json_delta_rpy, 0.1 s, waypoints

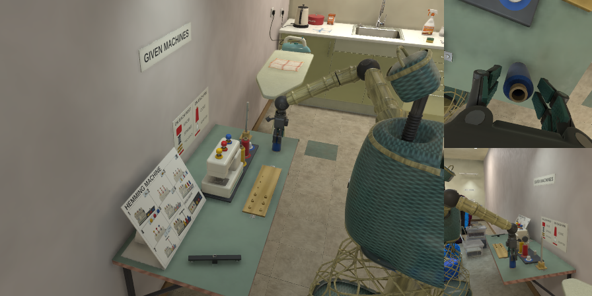R 705 -527 828, 0 0 -100, 21 -98 0, 72. Base. Camera 96 1275 1933, 41 -74 -54, -87 -49 2

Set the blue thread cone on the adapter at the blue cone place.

{"arm": {"position": {"x": -0.3, "y": -0.7, "z": 0.0}, "rotation": {"roll": 0.5, "pitch": -0.3, "yaw": 0.0}, "grip": 0.37}, "base": {"forward": 0.1, "left": 0.0, "turn_left": 0.0}}
